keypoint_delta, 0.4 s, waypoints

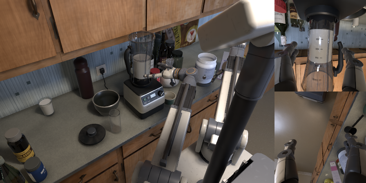R 510 710 953, 0 100 0, -80 0 60, 126, tips 0 -75 146, 12 74 147, -12 74 147. L 83 635 988, -75 25 61, -63 0 -78, 122, tips 0 70 147, 12 -69 148, -12 -69 148. Camera 944, -1 62 78, 100 2 0

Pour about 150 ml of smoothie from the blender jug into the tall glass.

R500500500 L459495529498505496504503503t500502499i500498499m500498499
